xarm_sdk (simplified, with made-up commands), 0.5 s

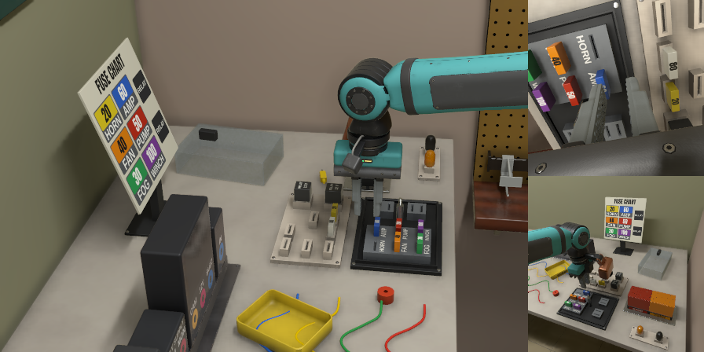R 556 -60 79, -1 0 -100, 99 12 -1, 22. Base. Camera 334 1137 864, 28 -81 -51, -95 -30 -4
arm.set_servo_cartesian([556.1, -59.8, 78.8, -179.7, -0.2, 96.7])
arm.set_gripper_position(169)
base.move(0.0, 0.0, 0.0)

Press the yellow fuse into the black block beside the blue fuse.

arm.set_servo_cartesian([622.6, -94.1, 66.8, -179.8, -0.1, 96.7])
